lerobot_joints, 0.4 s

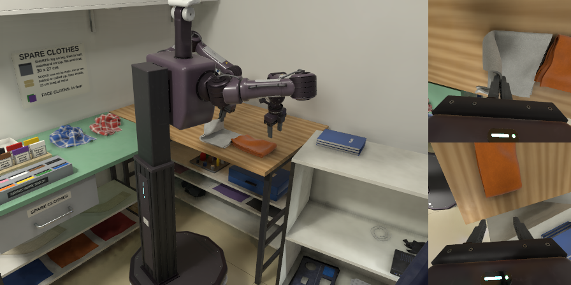R joints 107 55 -112 121 -66 -6 60, 458 -183 963, 23 12 -97, 97 5 24, 60. L joints 109 26 -125 107 -76 8 -3, 428 184 919, -6 26 -96, 19 -95 -26, 3. Torso joints 751. Base. Camera -773 -1220 1661, 57 70 -43, 78 -63 2
{"right_j1.pos": 106.8, "right_j2.pos": 55.0, "right_j3.pos": -112.4, "right_j4.pos": 120.9, "right_j5.pos": -65.7, "right_j6.pos": -5.7, "right_j7.pos": 60.2, "right_grip.pos": 55, "left_j1.pos": 108.6, "left_j2.pos": 26.4, "left_j3.pos": -124.6, "left_j4.pos": 106.8, "left_j5.pos": -75.9, "left_j6.pos": 8.3, "left_j7.pos": -3.0, "left_grip.pos": 3, "t1.pos": 751.2, "forward.pos": 0.0, "left.pos": 0.0, "turn_left.pos": 0.0}

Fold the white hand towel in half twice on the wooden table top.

{"right_j1.pos": 106.8, "right_j2.pos": 55.0, "right_j3.pos": -112.3, "right_j4.pos": 120.9, "right_j5.pos": -65.8, "right_j6.pos": -5.6, "right_j7.pos": 60.3, "right_grip.pos": 55, "left_j1.pos": 106.9, "left_j2.pos": 11.3, "left_j3.pos": -129.5, "left_j4.pos": 98.0, "left_j5.pos": -73.4, "left_j6.pos": 12.9, "left_j7.pos": 1.5, "left_grip.pos": 0, "t1.pos": 750.7, "forward.pos": 0.0, "left.pos": 0.0, "turn_left.pos": 0.0}
